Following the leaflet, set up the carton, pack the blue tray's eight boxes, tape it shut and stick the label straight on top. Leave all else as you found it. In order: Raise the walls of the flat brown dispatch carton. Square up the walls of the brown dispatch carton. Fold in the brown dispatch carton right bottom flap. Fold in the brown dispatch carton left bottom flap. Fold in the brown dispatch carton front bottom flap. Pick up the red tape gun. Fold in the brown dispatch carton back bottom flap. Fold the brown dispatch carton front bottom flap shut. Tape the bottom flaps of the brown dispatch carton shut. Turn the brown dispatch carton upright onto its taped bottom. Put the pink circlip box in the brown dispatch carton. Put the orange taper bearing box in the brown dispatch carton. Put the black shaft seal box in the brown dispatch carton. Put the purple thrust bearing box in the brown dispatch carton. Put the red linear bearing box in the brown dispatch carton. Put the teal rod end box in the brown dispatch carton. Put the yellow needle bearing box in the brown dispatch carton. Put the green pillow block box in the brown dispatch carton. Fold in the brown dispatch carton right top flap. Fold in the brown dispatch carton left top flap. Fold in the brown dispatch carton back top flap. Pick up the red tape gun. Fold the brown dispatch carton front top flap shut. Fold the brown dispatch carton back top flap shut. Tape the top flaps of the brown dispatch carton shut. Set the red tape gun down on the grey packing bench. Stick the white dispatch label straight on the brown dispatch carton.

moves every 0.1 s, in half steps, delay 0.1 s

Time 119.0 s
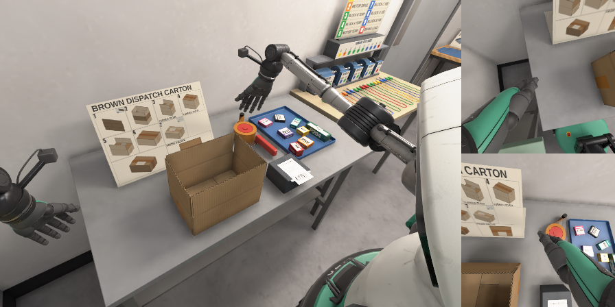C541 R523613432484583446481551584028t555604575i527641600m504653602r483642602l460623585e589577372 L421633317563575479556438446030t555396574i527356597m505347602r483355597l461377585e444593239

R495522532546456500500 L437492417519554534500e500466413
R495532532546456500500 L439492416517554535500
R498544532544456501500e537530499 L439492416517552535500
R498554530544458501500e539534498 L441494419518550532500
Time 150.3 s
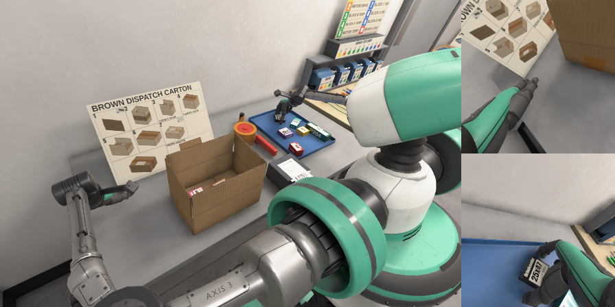C541 R576669517487599498498502600079t515500624i524594626m507594625r490540566l479539560e645602436 L429654342505597476521476405030t555396574i527356597m505347602r483355597l461377585e479588264

Rt500505500i500496500m500495500
Rt500505500i500496500m500495500
Ri500496500m500495500
Rt500504500i500496500m500495500
Rt500504500i500496500m500495500
Rt500504500i500496500m500495501
Rt500504500i500495500m500495501
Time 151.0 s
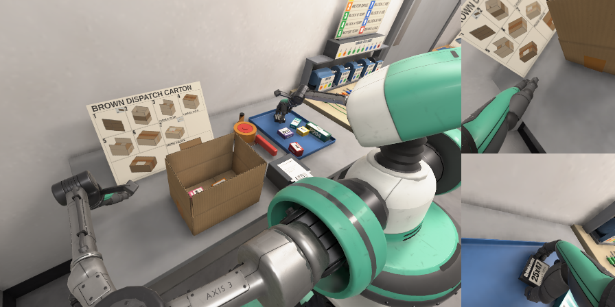C541 R576669517487599498498502600060t515510624i524584626m506586625r490540566l479539560e645602436 L429654343505597476521476405030t555396574i527356597m505347602r483355597l461377585e479589264

Rt500504500i500496500m500495500
Rt500504500i500495500m500495500
Rt500499500i500499500m500495500
Rm500495500
R500500500i500501500m500495500
R500490500t500508500i500497500m500498500r500500499l500500499
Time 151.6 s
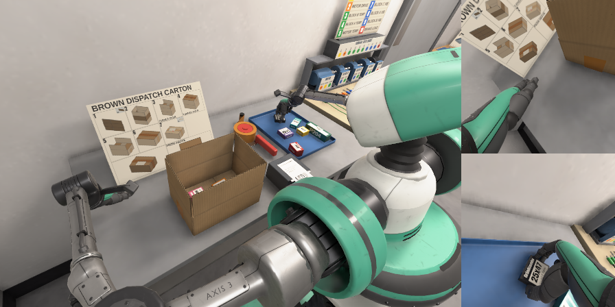C541 R576669517487599498498502600055t515511624i524581626m507580625r490540566l479539560e645602436 L429654343505597476521476405030t555396574i527356597m505347602r483355597l461377585e479589264

R500476500t500517498i499493499m499496499r500500497l501500498e504484499
R500454500t501523497i499490499m499492498l501500497e508476501
R500442500t501520497r500500497e510476500
R502460499t502521496i499488498m500489497r500500497l501500497
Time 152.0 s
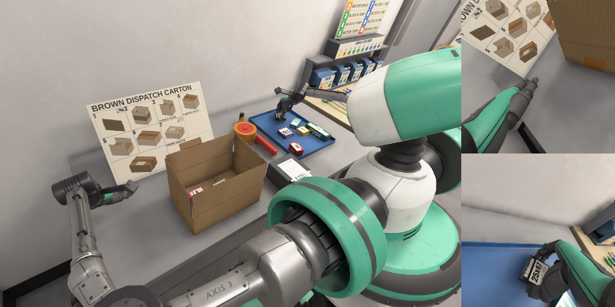C541 R576663517487599498498502600051t515514624i523580625m506580625r490540563l479539557e646599436 L429654343505597476521476405030t555396574i527356597m505347602r483355597l461377585e479589264

R500482500r500500497
Rr500500497l500500498
Rr500500497l500500498
R498490497
